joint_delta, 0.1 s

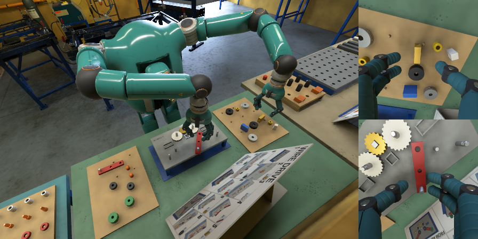R joints 106 30 -86 77 104 -82 17, 479 17 127, -1 0 -100, 63 78 -1, 29, tips 0 -24 146, 12 22 146, -12 22 147. L joints 86 79 -85 90 -80 77 38, 483 388 76, 0 0 -100, 99 17 0, 52, tips 0 35 145, 12 -35 147, -12 -34 147. Torso joints 486. Base. Camera 809 -193 650, -62 26 -74, 46 89 -7

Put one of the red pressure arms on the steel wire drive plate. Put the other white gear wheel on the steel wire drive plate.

R500492502500497501487501t500500500i500500500m500500500 Lt500499500i500500500m500500500 B500500500
